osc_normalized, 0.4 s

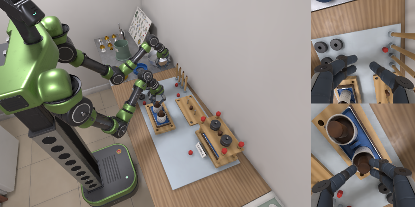R 525 7 143, -1 1 -100, -84 54 1, 25, tips 0 -21 145, 12 20 147, -12 21 146. L 681 264 212, 0 -1 -100, 95 -30 0, 24, tips 0 21 145, 12 -20 146, -12 -20 146. Base. Camera 230 -763 1085, 22 61 -76, 92 -38 -4

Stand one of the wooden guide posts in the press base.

[-0.112, -0.346, 0.273, -0.057, -0.096, -0.122, 0.31, 0.000, -0.039, 0.002, 0.000, 0.034, 0.001, 0.000, 0.034, 0.001, 0.581, 0.094, 0.052, 0.011, 0.006, 0.000, 0.61, 0.000, 0.000, 0.000, 0.000, 0.000, 0.000, 0.000, 0.000, 0.000, 0.000, 0.000, 0.000]
